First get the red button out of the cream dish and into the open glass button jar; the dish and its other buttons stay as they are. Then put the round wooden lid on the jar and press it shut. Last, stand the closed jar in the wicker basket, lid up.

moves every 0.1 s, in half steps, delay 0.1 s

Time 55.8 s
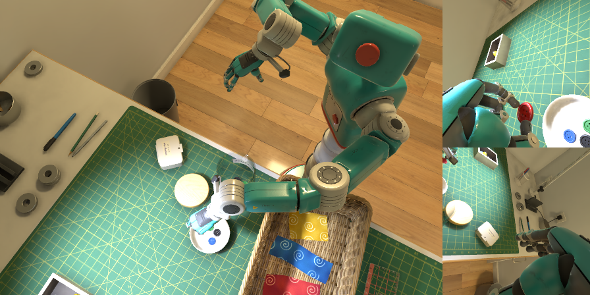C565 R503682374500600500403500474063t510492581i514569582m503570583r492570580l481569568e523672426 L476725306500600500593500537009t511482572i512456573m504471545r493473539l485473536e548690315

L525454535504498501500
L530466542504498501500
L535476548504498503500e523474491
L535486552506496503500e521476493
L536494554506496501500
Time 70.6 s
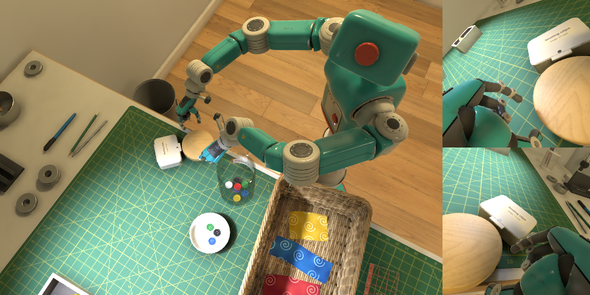C565 R462751386521588458409503459024t510504582i510552583m504524547r494522545l487523541e515716439 L477751361483596522577499564019t511491580i514447582m504476548r494478545l487478541e535699331

Lt499506502i500495501
hold
hold
Ri503504500
Ri504505500
Ri503505499
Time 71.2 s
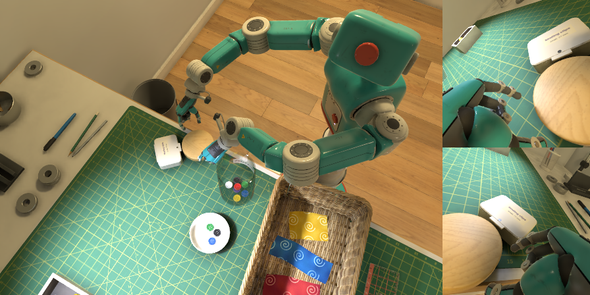C565 R462751386521588458409503459026t510504582i513556583m504524547r494522545l487523541e515716439 L477751361483596522577499564027t509497582i514442583m504476548r494478545l487478541e535699331

hold
hold
hold
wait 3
R503512494500502500500 L504512501496498499500
R503524490500504500500 L503524504492496497500
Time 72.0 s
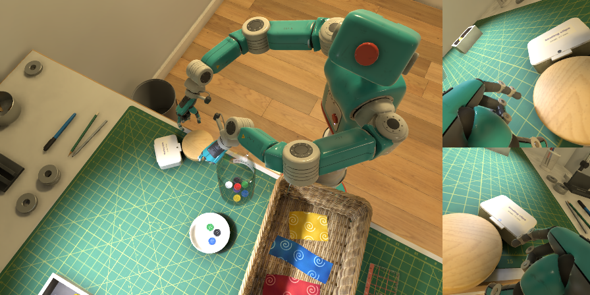C565 R462753385521588458408503460027t510504582i514558582m504524547r494522545l487523541e515717438 L477753361484597520576500565028t509497582i514442583m504476548r494478545l487478541e535699332

R505528491 L503526504
R505524495 L502524502
R509518493 L502518502
R509508491 L501510504
R511502490 L499502506
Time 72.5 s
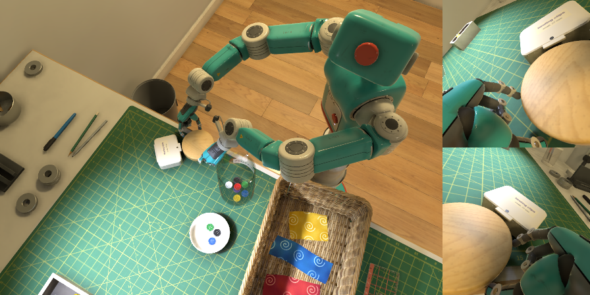C565 R462759383521588458408503461027t510504582i514558582m504524547r494522545l487523541e515719436 L476758362484597518576500565028t509497582i514442583m504476548r494478545l487478541e534703335

R511498490 L497500506
Ri500500501 L501498506
Ri502499501 Lt501499500i501502501
Rt502500500i503497501 Lt503499500i503503501
Rt503500501i504496501 Lt503498500i504506501
R508496497t504500501i504494501 Lt504498500i505507500
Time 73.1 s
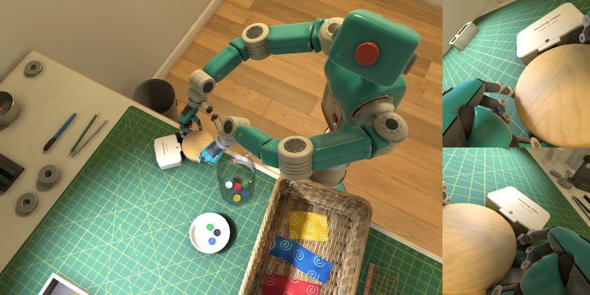C565 R463759383520588458408503461028t509503582i513559583m504524547r494522545l487523541e515719436 L475758363484597518576500566028t509497582i513440583m504476548r494478545l487478541e533704336

R510484499t505501501i505493501 L504486501i505509500
R512470498 L509470505t504497500i505509499
R514454496 L509452507t504495500i504509499
R514440496 L507438505t503494500
R511424494500498500500 L505424505e506458499
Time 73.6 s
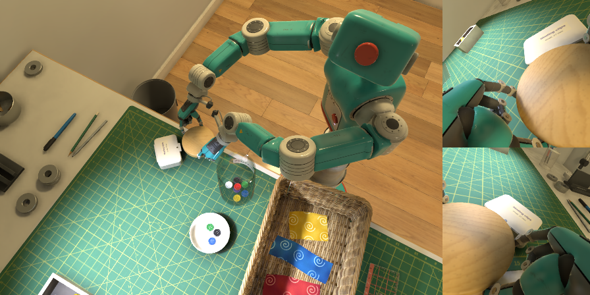C565 R464748384520588458408503462029t511502583i515558584m504524547r494522545l487523541e515715439 L476747363484597518575500566029t511498582i515442582m504476548r494478545l487478541e534699334

R509410493 L505412505
R511402490 L504402501
R514398486 L508400497
R522404471 L518404481
R534412455e494450473 L530412466e528456470
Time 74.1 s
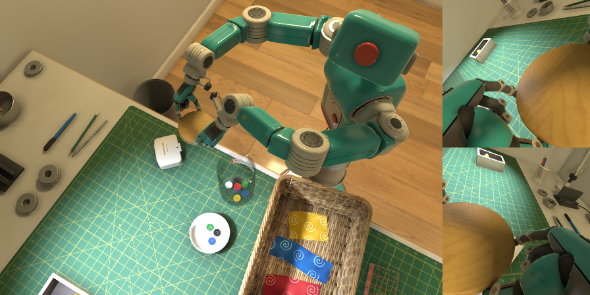C565 R465725382520588458408503462029t511502583i515558584m504524547r494522545l487523541e514704439 L478725361484597518575500566028t511497582i515442582m504476548r494478545l487478541e539686331

R546424439 L540424450
R555438430 L549438441
R562462423 L556462434
R570482418t499503500i499501498 L563484429
R572494418t498503500i498504497 L565496427
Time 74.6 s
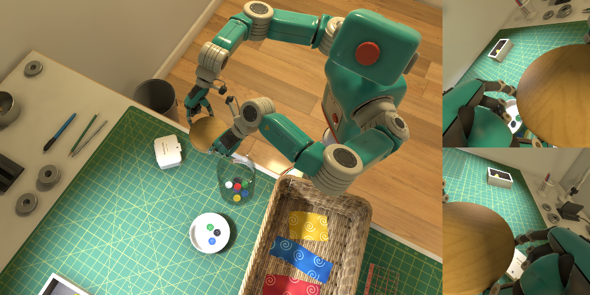C565 R480712362520589458408503461029t508503583i513559583m504524547r494522545l487523541e513695432 L492712342484597518575500566028t511497582i516442582m504476548r494478545l487478541e552680315

R568498420t498503500i498505497 L563498429e565512445
R559498431i501501499 L556500438
R549500445t505502501i503495502 L548502451t498501501i494497501
R534512465t511501501i504491503 L530512472t496504501i492496501
R518522485 L515522490t496505500i492495500
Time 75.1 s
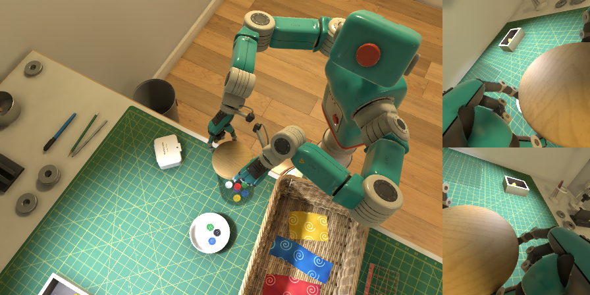C565 R491713348521589458408503461030t507503583i514561582m504524547r494522545l487523541e513693421 L504713329484597518576500566027t507496582i512441583m504476548r494478545l487478541e567684304

R508518497 L506516499t501504499i496496499
Rt501503500 Lt506501499i501499499
Rt496504500i501497500 Lt509500500i508502500
Rt494504499
Rt496502499 L503500504
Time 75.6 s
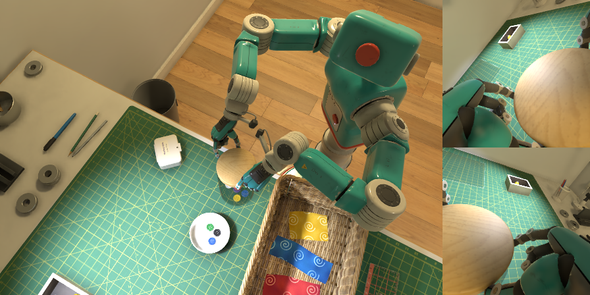C565 R492715347521588458408503461026t507505582i514558583m504524547r494522545l487523541e513694421 L504715328484597518576500565034t511501582i513438582m504476548r494478545l487478541e568685303

R503500508496500501500t501499500 L499500510498500502500t500498500i503508501
R500502514494500501500t503500500i502495500 L496500517494500503500t498498500i503511501
R500506512t504500500 L496502517t497497500i503514500
R503508506t505501500i502497501 L499506510i503514500
R506508499t507502501 L503508506
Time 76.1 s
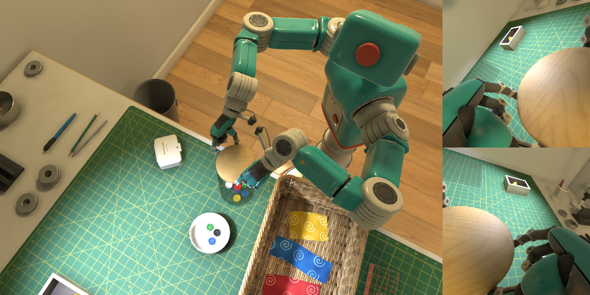C565 R491717349520588456408502461028t506502582i514556583m504524547r494522545l487523541e513695424 L503716329483597516575503566030t507500581i514445583m504476548r494478545l487478541e567685304

R506510497t509503500 L503510504t503498500i504510499
R506510499t512504500 L501510506
R504510501t513506500 L501508506
R504510499t513505501i501496500 L501508508
R504510497 L499508508
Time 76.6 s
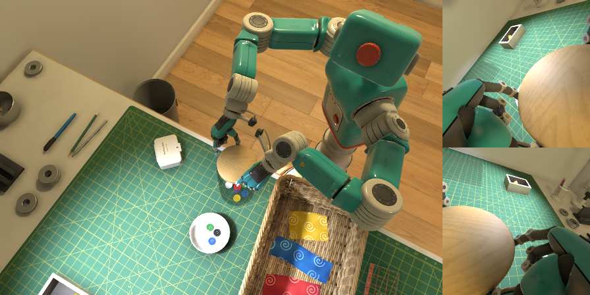C565 R491719349521588456408502461031t510499582i515557584m504524547r494522545l487523541e513696424 L504718329483597515575503566028t507499581i515445583m504476548r494478545l487478541e567686303

R504508497
L501502508
Lt505500500i497495500
Lt506500500i495493499
Lt508501500i495492499
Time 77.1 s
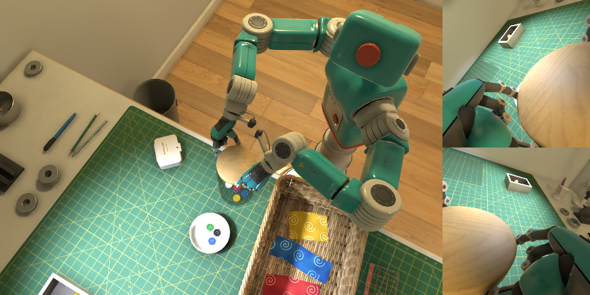C565 R491720349521587456408502461031t514500582i515558584m504524547r494522545l487523541e512697424 L503719329483597516575503566031t507499581i512439582m504476548r494478545l487478541e566686303

Rt495506500i501494500 Lt510501500
Rt490504500 Lt508500500i503504501
Rt491502500i501496500 L505498495i503504501m500501500
R504498499t498502500 L511496488t504499500
R504498497 L511494488t501498500i501501500
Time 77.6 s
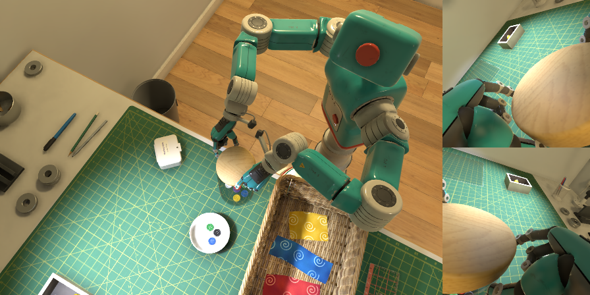C565 R491720349521587456408502461024t508506583i516556584m504524547r494522545l487523541e512697423 L504719328483597516576503565032t515500581i512439583m504477548r494478545l487478541e568687302

L511496488t497499500i500501500
R502500500t500501500i500499500 L509496491t498499500m500499500
R502500502 L507496493t499499500
R503498506 L506498497
R501498510
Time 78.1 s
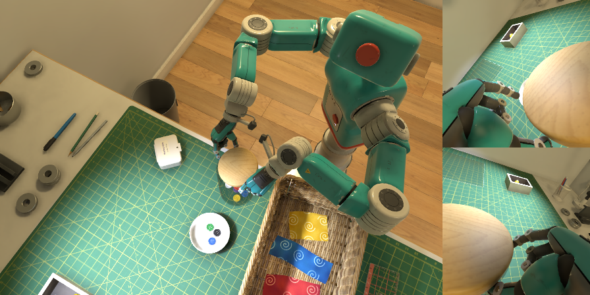C565 R491720348521587456408502461022t508507583i516554584m504524547r494522545l487523541e512697423 L506718326483597516576503565031t513498581i512440583m504476548r494478545l487478541e570688301

R502498512
R500500514
R498500514
R496498515
R498498512
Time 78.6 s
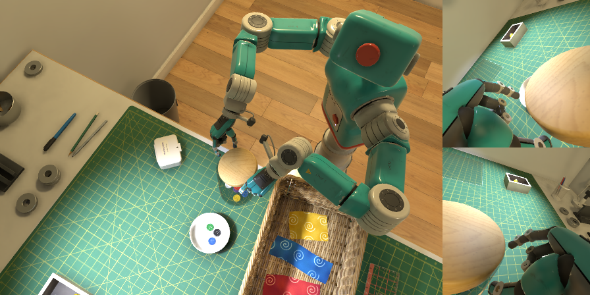C565 R490720351521587456408502461022t508507583i516553584m504524547r494522545l487523541e512697426 L506718326483597516576503565030t514498581i512440583m504476548r494478545l487478541e570688301

R500500512
R501500508
hold
hold
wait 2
R501498506 L503498504
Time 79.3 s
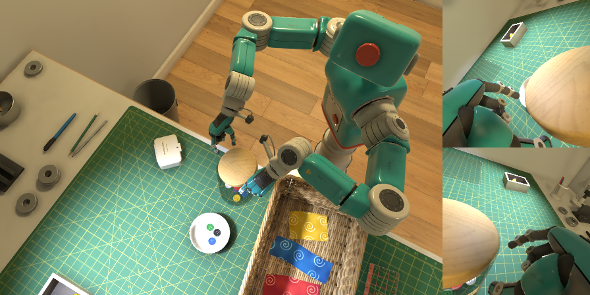C565 R490720352521587456408502461022t508507583i516553584m504524547r494522545l487523541e512697427 L506718326483597516576503565030t514498581i512440583m504476548r494478545l487478541e570688301

R499500508 L501498506
R501500506
hold
L503500504
hold
Lt497498501i501501500
Li502502500
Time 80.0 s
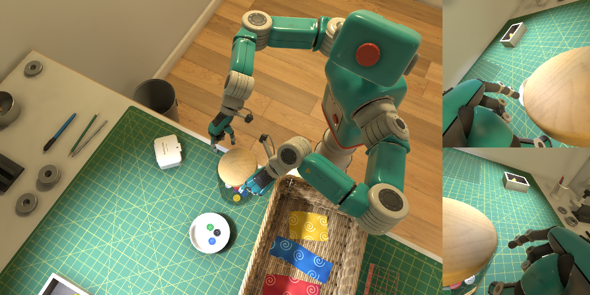C565 R489720352521587456408502461022t508507583i516553584m504524547r494522545l487523541e512697427 L506718326483597516576503565030t513498581i512440583m504476548r494478545l487478541e570688301

Li501502500
hold
Lt499500500
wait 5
Rt500497499i498505499
Rt501497499
Rt501497500
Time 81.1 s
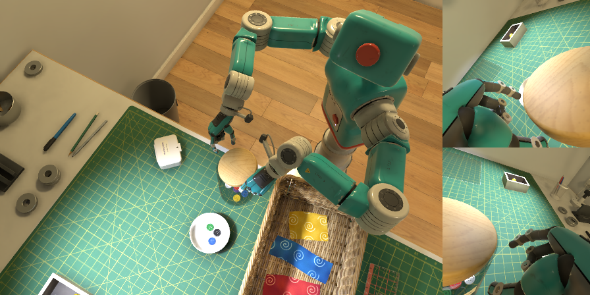C565 R489720353521587456408502461025t509505582i514557583m504524547r494522545l487523541e512697427 L506718326483597516576503565028t510496582i514442583m504476548r494478545l487478541e570688301

hold
hold
Rt501500500
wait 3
R506498503502506498500 L500498500504506497500
R513496504503510494500 L498498498507514495500
R516496502505514489500 L497498494511520492500
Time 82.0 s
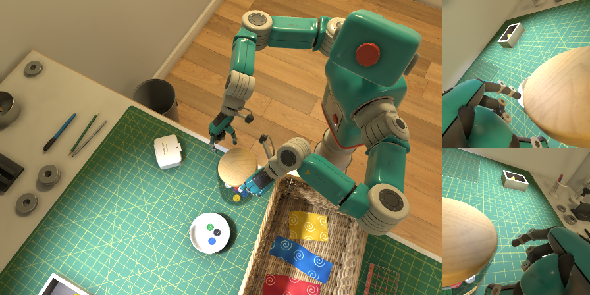C565 R491719353521587457406506466027t510504582i514558583m504524547r494522545l487523541e513697427 L505718326487597521580498560028t510496582i514442583m504476548r494478545l487478541e571688301

R516496502506518485500 L495498493513524490500
R518496502506520485500 L493498493515528488500
R518496502506522485500 L491498495517530488500
R516496502508520485500 L488498498519530489500
R514496500506518487500 L486500500519528491500e479500507
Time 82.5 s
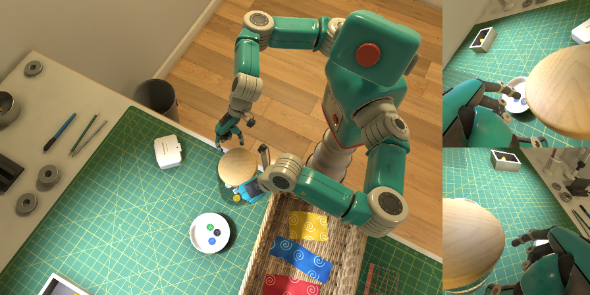C565 R495719352525587458403520483027t510504582i514558583m504524547r494522545l487523541e513694423 L503718324503594535591483538028t510496582i514442583m504476548r494478545l487478541e570690301

R512498500505516489500 L486502502517524494500
R510498501505514491500 L490502503513520494500
R508498499503510496500 L495502505509516495500
R506500497502506498500 L497500506508512497500
R506500497 L497498508504506497500
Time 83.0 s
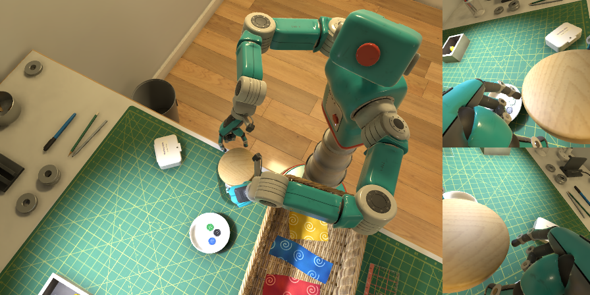C565 R496719351526587458404527495027t510504582i514558583m504524547r494522545l487523541e514692420 L500718324515588545595474519028t510496582i514442583m504476548r494478545l487478541e565691302

R505498495500500498500 L500498512
R503498494 L500500516
R503498494 L502500516
R503500496i501499500 Li501501501
Ri503498501 Lt502499500i504502501
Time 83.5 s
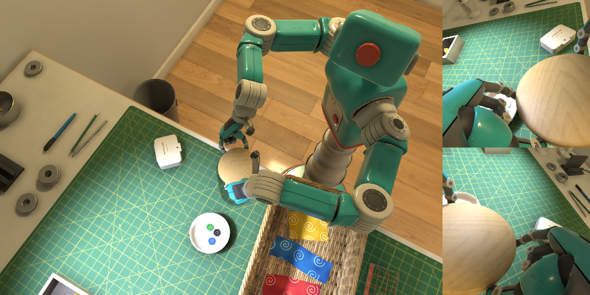C565 R497718349527587458404528495028t508503582i512559582m504524547r494522545l487523541e514692417 L500718326516588545595474519029t508497582i512440582m504476548r494478545l487478541e564690303

R504500499t504501500i505497501 Lt504498500i506504501
Rt505502500i506496501 L501500506t505497500i507506500
Rt507502501i507495501 Lt505496500i506508500
Ri507494501 Lt505495500i506510499
L503498510
R506494497498498502500 L503494510500502502500
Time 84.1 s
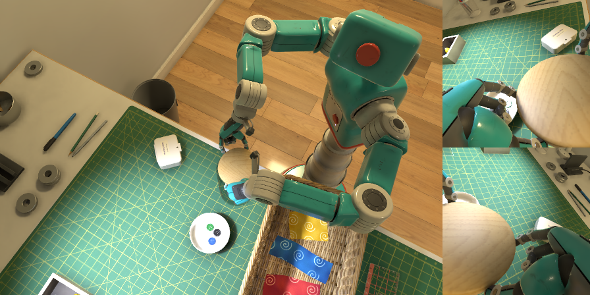C565 R496718350527587458404528496029t510503582i514558583m504524547r494522545l487523541e514692418 L499718326516588545594473519029t510497582i514441582m504476548r494478545l487478541e564690303

R506490497499498506500 L503490510501502506500
R506490497498498514500 L504490512500502514500
R506492497495498523500 L502490512497502523500
R503494496494498529500 L501492510496502529500
R501496496494498529500 L499496510498502531500
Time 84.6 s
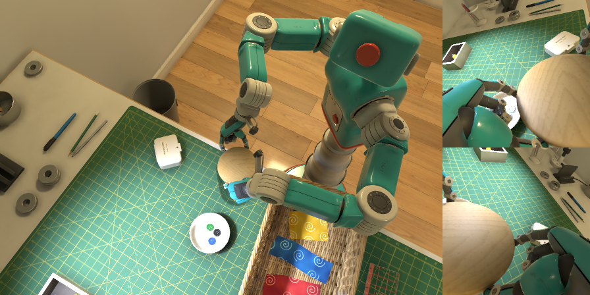C565 R496716350515589457401515496029t510502583i515558584m504524547r494522545l487523541e514690419 L499716326504590543597486520029t510498582i515441582m504476548r494478545l487478541e568691301

R503496496496496519500 L499498510499502520500
hold
R504500497498498502500
hold
hold
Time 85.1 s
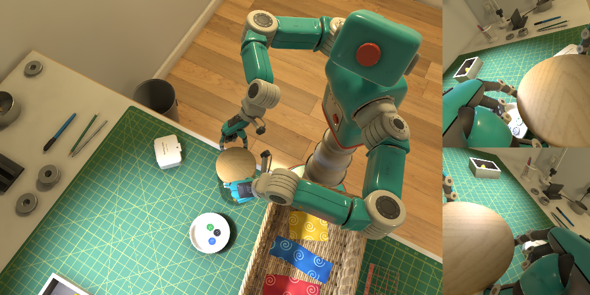C565 R495716350505590456400504496029t510502583i515558584m504524547r494522545l487523541e514689419 L498716326494591542598497520030t510498582i515441582m504476548r494478545l487478541e570692300

R503502496 L504502512502504502500
R503506496500496502500 L501506510
R504508497 L501510510
R504510497 L502510512
R504510497500498500500 L502510512
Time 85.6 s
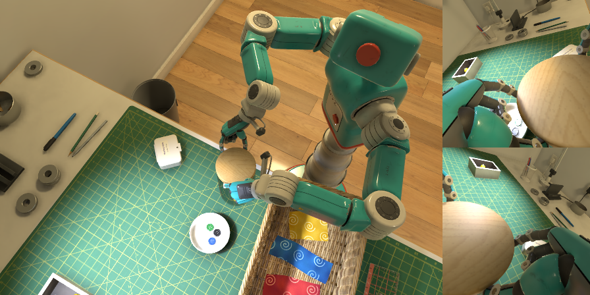C565 R495718350505590456400503495029t511502583i515557584m504524547r494522545l487523541e514690419 L498718326494590543598498520029t510498582i515441582m504476548r494478545l487478541e570693300

R506510497 L502510512
R505510495 L504510512
R505508495 L503508510
hold
hold
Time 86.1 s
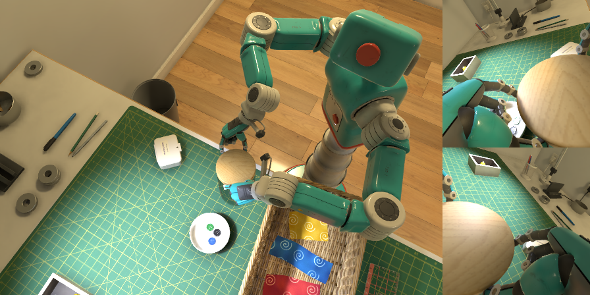C565 R495720350505590457400503496029t510502583i515557584m504524547r494522545l487523541e514691419 L498720326494590543598498520029t510498582i515441582m504476548r494478545l487478541e571694300

L502500512
hold
R504500499 L501500510
R501502510 L504500499
R500502518498496500500 L505498489
R496502519494492499500 L505484491
R494502513490488497500t496503500i493504498 L504468501t496502500i493494501
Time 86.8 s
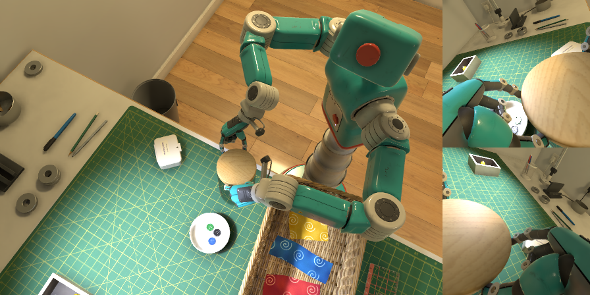C565 R495720352506589455400503493024t515504583i520554584m504524547r494522545l487523541e513692423 L499719323494590543598497519021t514493582i519449582m504476548r494478545l487478541e571694299

R489504510485484496500t496501500i493504499 L502466516494502501500i494492501
R485506510483478494500i495503499 L500474532488504500500t497503500i493491500e480474513
R481508511479474495500i500501500 L496482547482506500500i498498500
R479508509477472493500 L495490553478508499500i501501500
R479508509477472491500 L497496549480508499500
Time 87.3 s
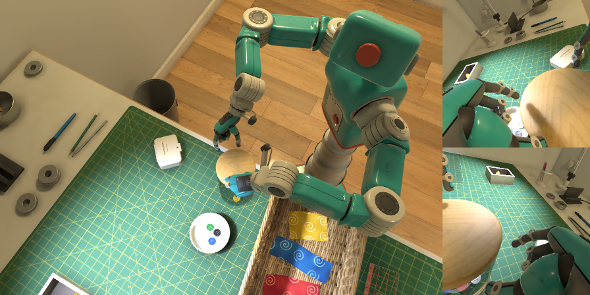C565 R491722353519581445404505474026t511505583i514558583m504524547r494522545l487523541e513699431 L498713330495594534599499516028t510496582i512440583m504476548r494478545l487478541e567688302

R481508509477472493500 L499500538484506500500i502502500
R483508506479474495500 L501510524490504501500
R485506506481478494500 L504518512
R489506506485482496500 L503516504
R493504505488486498500 L502512502
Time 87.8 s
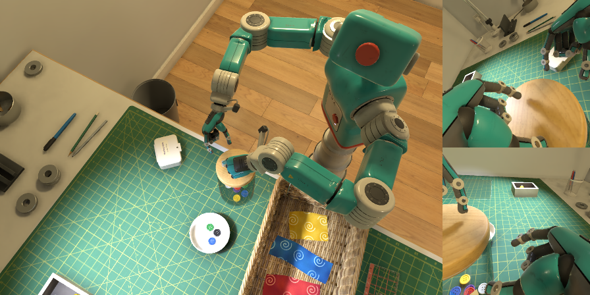C565 R486723355538568437412504452026t511505583i514558583m504524547r494522545l487523541e513707433 L497715337497597524599501511027t510496582i514442583m504476548r494478545l487478541e564687304

L502510502
R502500502498498498500 L502510502
L502512502t499499501i499500500
L502514502t498499501
Lt497499501
